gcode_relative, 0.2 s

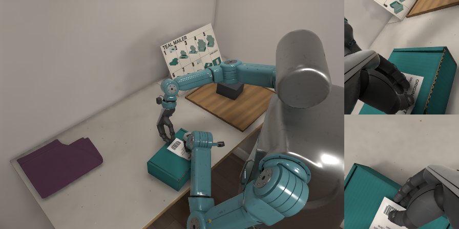R 480 -66 930, -65 53 -55, 63 -2 -77, 19, tips 15 31 124, 21 63 125, 4 66 126. L 379 -52 907, 2 -3 -100, -68 73 -4, 12, tips 15 -33 124, 21 -60 125, 4 -60 125. Base. Camera 141 678 1818, 30 -68 -67, -91 -41 0

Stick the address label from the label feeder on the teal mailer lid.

T1 G91 G1 X19.8 Y-4.0 Z2.3 A0.0 B0.0 C0.0 S19.6
T1 M100 (middle) 0.0 -1.5 -0.6
T2 G91 G1 X0.0 Y0.0 Z0.0 A0.0 B0.0 C0.0 S14.3
